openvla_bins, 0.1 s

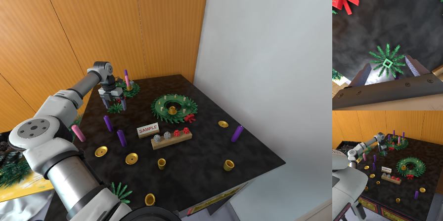R -296 -20 673, 0 79 62, 99 10 -11, 96. Base. Head -18 38. Camera 472, 0 -79 -62

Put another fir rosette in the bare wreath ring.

145 122 133 129 118 119 215 128 128 128 128 128
